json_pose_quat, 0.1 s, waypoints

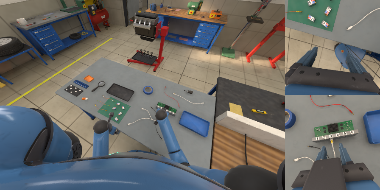R 503 -109 92, 54 -18 -82, -32 -95 0, 42. L 273 269 140, 22 6 -97, -22 -97 -11, 94. Base. Camera 102 12 873, 58 10 -81, 16 -99 0
{"right": {"position": [0.503, -0.109, 0.092], "rotation": [0.050, 0.941, -0.153, 0.296], "gripper": 0.042}, "left": {"position": [0.273, 0.269, 0.140], "rotation": [0.044, -0.986, 0.118, -0.108], "gripper": 0.094}, "base": [0.000, 0.000, 0.000]}

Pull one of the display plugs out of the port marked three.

{"right": {"position": [0.508, -0.111, 0.080], "rotation": [0.048, 0.941, -0.155, 0.296], "gripper": 0.022}}
